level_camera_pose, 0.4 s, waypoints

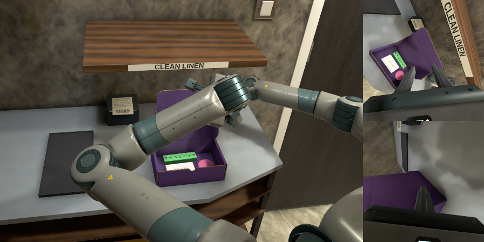R 107 762 957, -71 50 -50, 52 85 11, 0. L 100 575 859, -14 66 74, 17 -72 67, 56. Base. Camera 827, 4 59 81, 100 -6 0
R527690489429550450552585511000 L525644465486566574517428567056 B500500500

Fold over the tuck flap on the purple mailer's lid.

L523640476484556581489417555056
